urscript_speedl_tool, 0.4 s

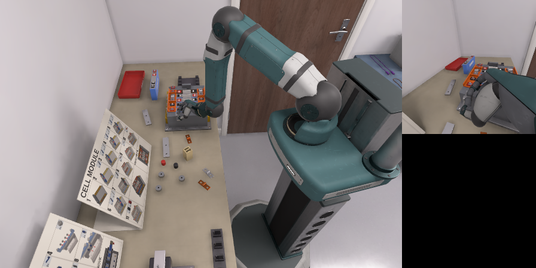R -121 802 852, -72 69 -6, -9 -1 100, 0, tips 17 35 106, 19 56 108, 7 44 63. Base. Camera 936, -1 74 67, 100 1 0

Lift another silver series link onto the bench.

speedl(in_tool([-0.059, -0.226, -0.009, 0.19, 0.02, -0.18]), a=5)
rq_move(254)
set_thumb([0.000, 0.000, 0.000])
set_index([0.000, 0.000, 0.000])
set_middle([0.000, 0.000, 0.000])
set_base([0.000, 0.000, 0.000])
